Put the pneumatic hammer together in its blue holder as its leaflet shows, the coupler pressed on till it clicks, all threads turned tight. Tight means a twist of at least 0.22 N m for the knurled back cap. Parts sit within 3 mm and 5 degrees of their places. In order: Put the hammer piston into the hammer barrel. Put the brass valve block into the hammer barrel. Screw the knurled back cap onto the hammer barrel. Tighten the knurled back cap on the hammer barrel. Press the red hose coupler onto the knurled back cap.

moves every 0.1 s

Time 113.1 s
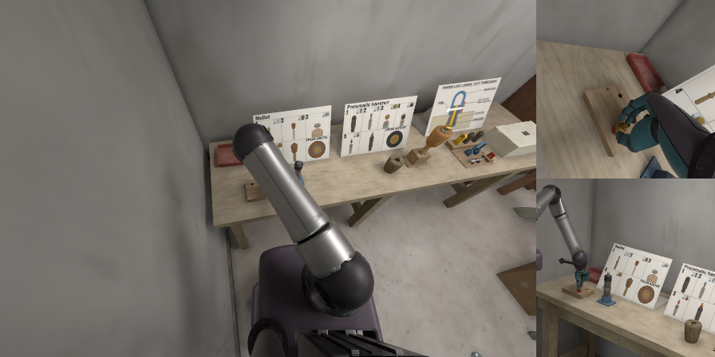C557 R499719376500600500429500570018t515530625i524564625m506564625r490540566l479539560e491590332

Rt500499500i500495500m500495500
Rt500499500i500494500m501500500
Rt501509498i499497499m500497499l500500499
Rt502519494i499495497m500494497r500500497l500500497
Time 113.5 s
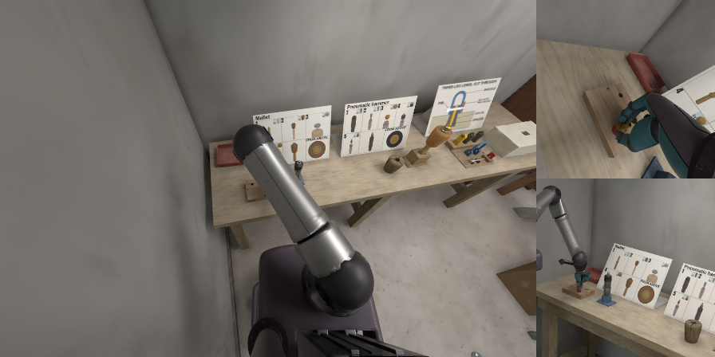C557 R499720376500600500429500571015t515531625i524560626m506562625r490540566l479539559e491590333

Rt502525491i498492496m499491496l501500497
Rt502523492r500500497
Rt502521493i498490497m499489496r500500497l501501498
Rl500500498
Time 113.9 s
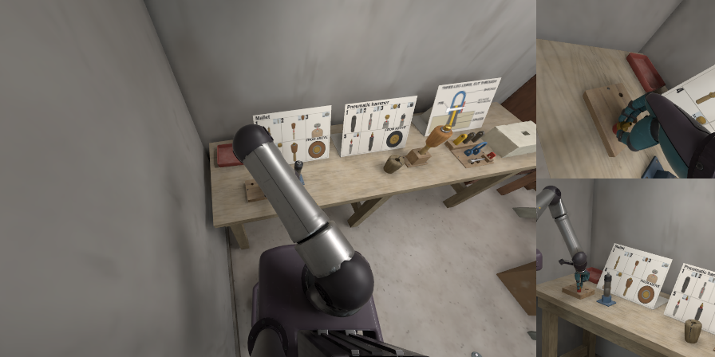C557 R499720376500600500429500570013t515533624i524561625m506562625r490540562l479539556e491590333

Rm500489495r500500497l500500498
R501496499r500500497l500500498
R501489499
R502474500r500501498l500501498e500478492
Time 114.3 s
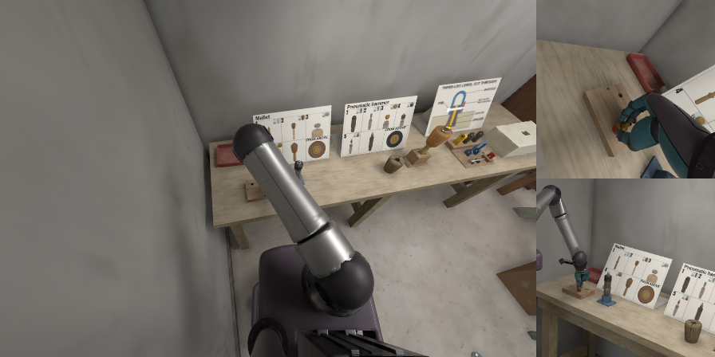C557 R499719375500600500429500570013t515533624i524561625m506562625r490540559l479540553e491590332

R504457501e503463487
R508442503e508451483
R514435506r500501499l500501499e515446482
R521434510e521448483
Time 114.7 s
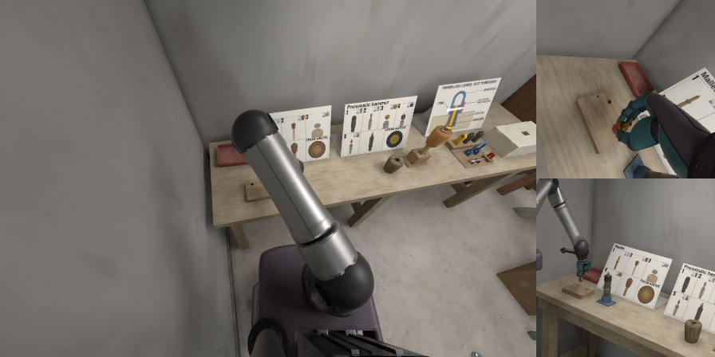C557 R502701377500600500429500570013t515533624i524561625m506562625r490541557l478541552e493576328

R529437514e525453485
R537442518r499501499e527463490
R545449522
R551459526
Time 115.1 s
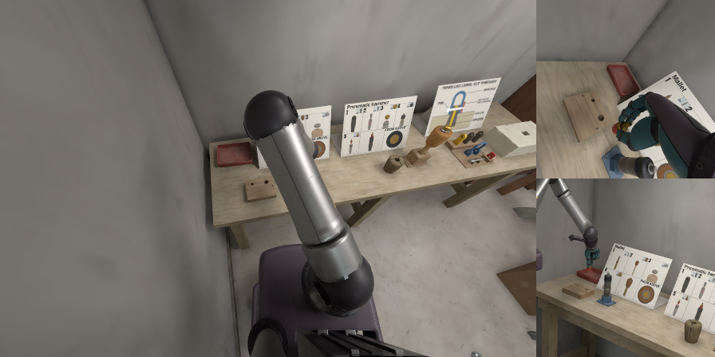C557 R511685382500600500429500571013t516533624i524561625m506562625r490542556l478541551e501563324

R556470529
R557481529
R553491526
R543499521
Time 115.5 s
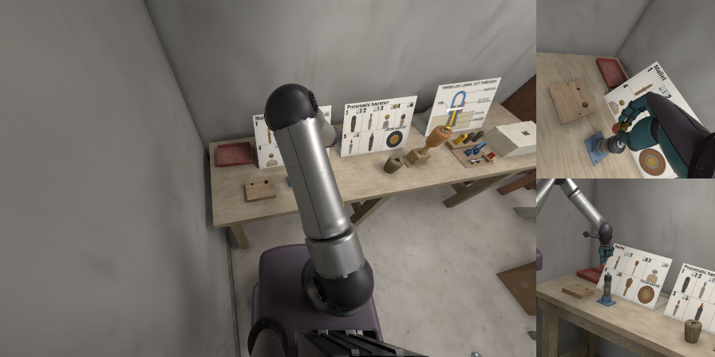C557 R530677393500600500429500570013t516533624i524561625m506562625r490542556l478541551e511562328

R532503515
R520504509
R511503504
hold
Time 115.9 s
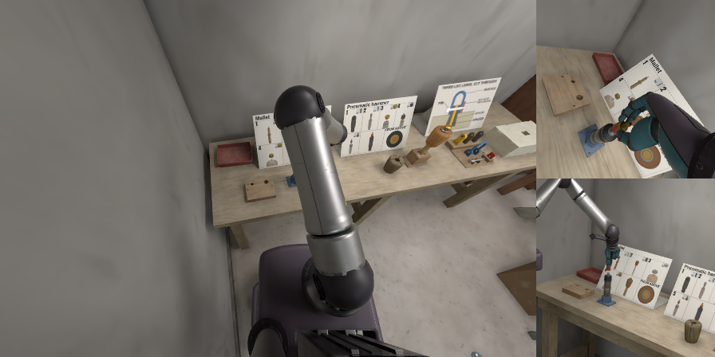C557 R537678396500600500429500570013t516533624i524561625m506562625r490542556l478541551e515566333

Rt501520493r500501499
hold
hold
R500503499501500501500
R500507499502500501500
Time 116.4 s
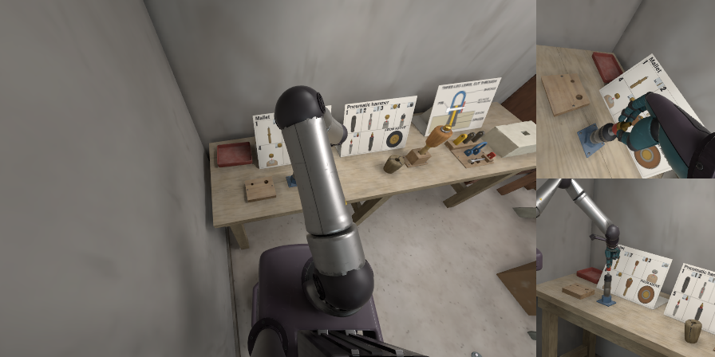C557 R537679396500600500429500571013t515533624i524561625m506562625r490543556l478541551e516566333

R501510499
R501511499502500500500
R501511499
R500511499
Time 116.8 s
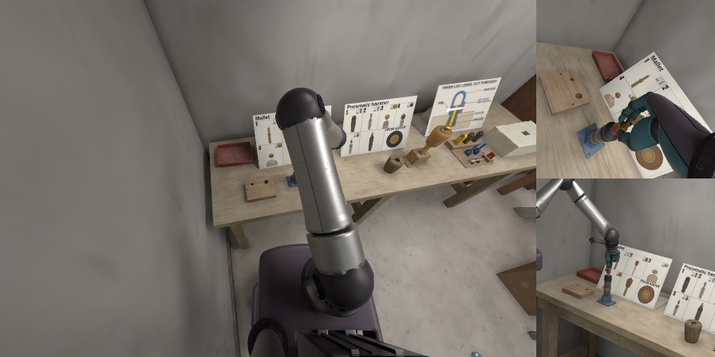C557 R537683396499600502429498571013t515533624i524561625m506562625r490543556l478541551e516568335

R501511499
R501510499
R501509499
R501512498
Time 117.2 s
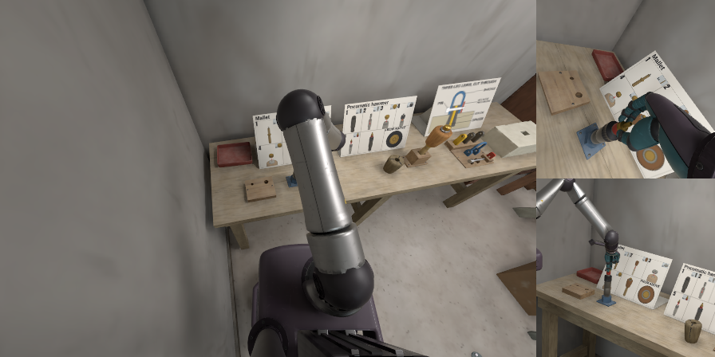C557 R537685397499600503429497571013t515533624i524561625m506562625r490543556l478541551e517570336

R501514499
R501516498t502521492m500490496e499513507
R500516498
hold
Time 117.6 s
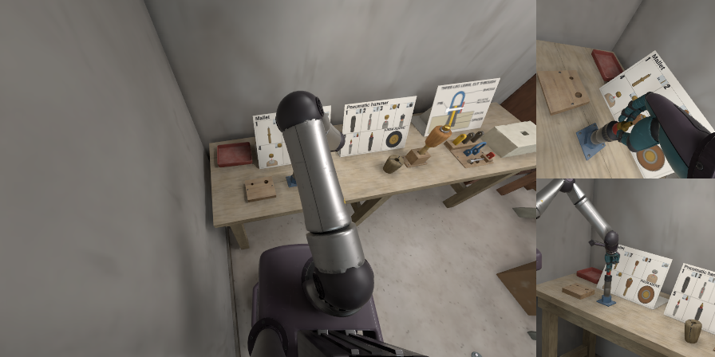C557 R537686398499600503429497571013t515533624i524560625m506562625r490543556l478541551e516571338

R501515498
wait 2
R501510497
R501505497
R501502498
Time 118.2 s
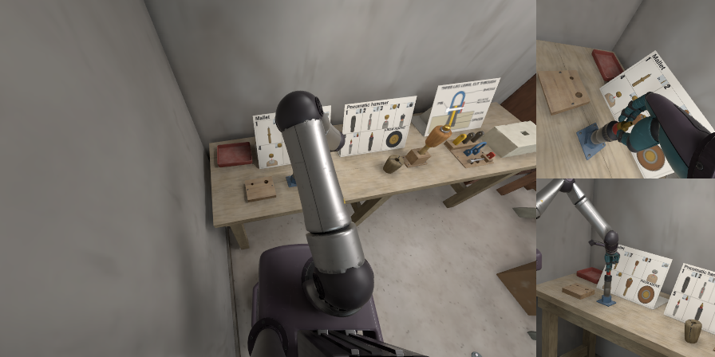C557 R537685397499600503429497570013t515533624i524561625m506562625r490543556l478541551e516571337

R501499498499500500500
R501497499
R501496498
hold
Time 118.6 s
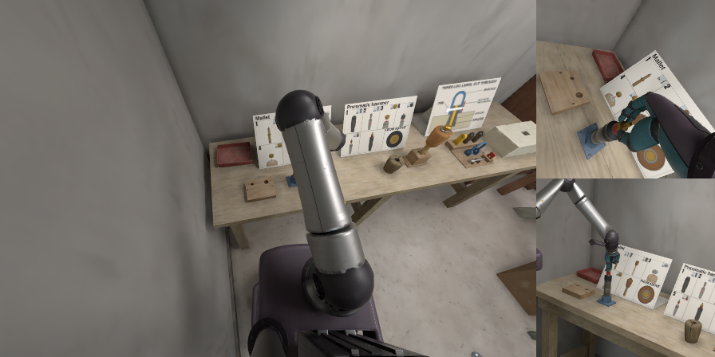C557 R537685397499600502429498570013t515533624i524561625m506562625r490543556l478541551e516570336

hold
hold
R501497499500499500500t501516495i499492497m500492496
R501496499500498500500t500505499i500497499m500497499
R501491499t500499500i500501500m500501500
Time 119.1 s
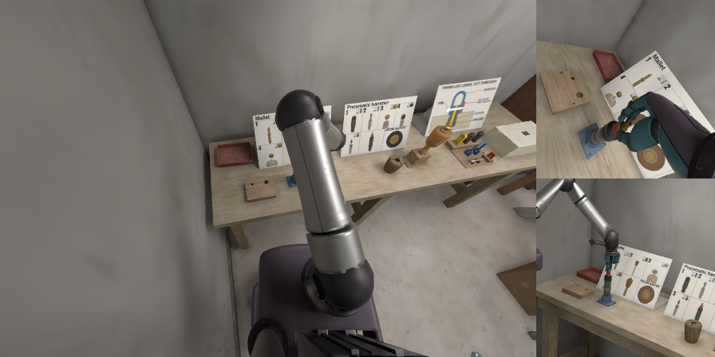C557 R537685396499600502428498570014t515532624i524561625m506562625r490543556l478541551e516570336

R501484499t500497500i499504500m500504500
R500471499t500495500i500506500m500506500
R500461497t500484500i500517500m500516500r500500503l500499502
R500455490t500479500i500521500m500520500r500499504l501498505
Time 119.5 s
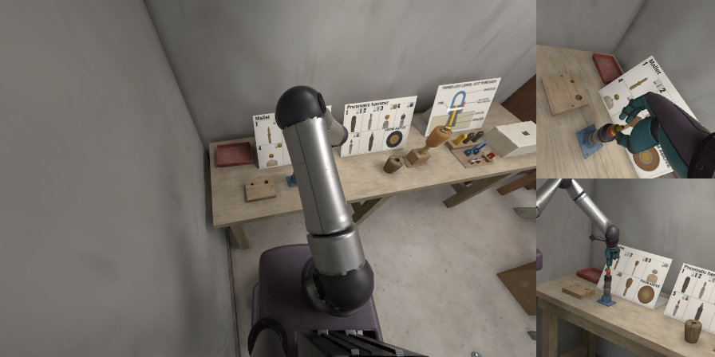C557 R537677396499600502428498569029t515525624i524569625m506570625r490543556l478541552e516565332

R501455480t500483500r500498507l500499504
R501463472r500499504
R501472469r500501503l500500502
R501483472r500500502
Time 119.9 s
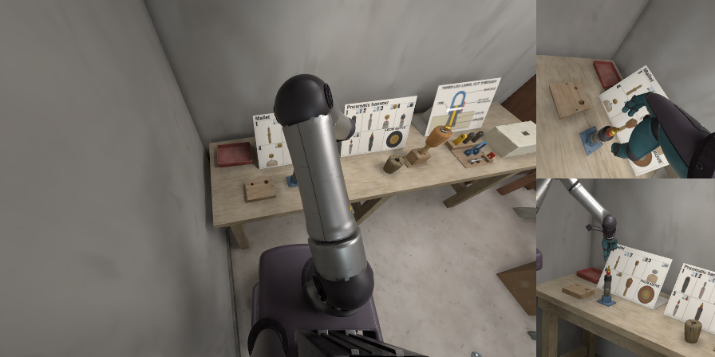C557 R537664389499600502428498569061t515509624i524585625m506585625r490541563l478540556e515555324

R501490479r500500502
R501495487l500500502
R501498493r500500502
hold
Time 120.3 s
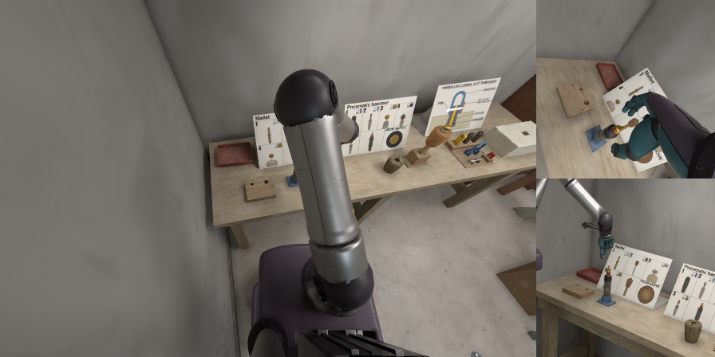C557 R537662384499600502428498569062t515508624i524585625m506586625r490541565l478540559e515551320

Rr500499501l501500501
hold
Rl501499501
hold
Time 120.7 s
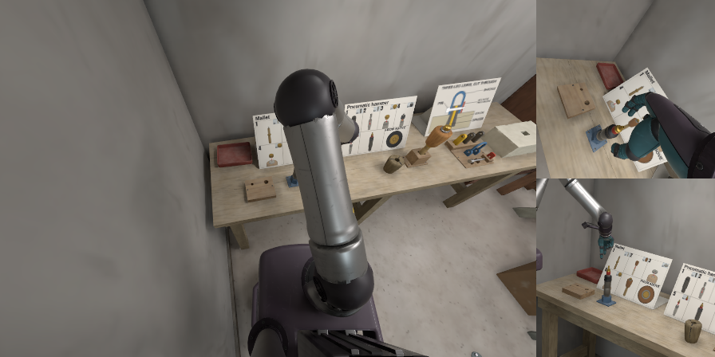C557 R537662384499600502428498569062t515508624i524585625m506586625r490540566l479539560e515551320

hold
hold
hold
hold
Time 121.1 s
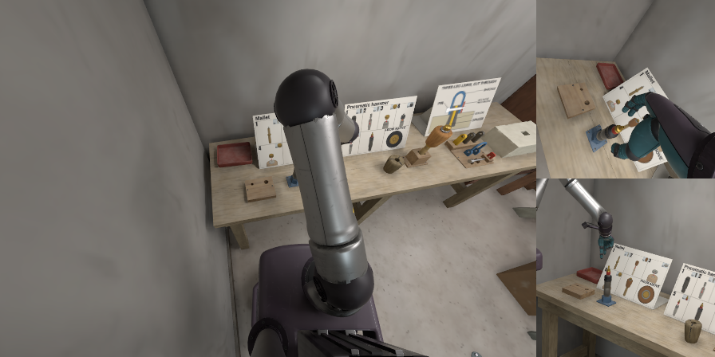C557 R537662384499600502428498569062t515508624i524585625m506586625r490540566l479539560e515551320

done
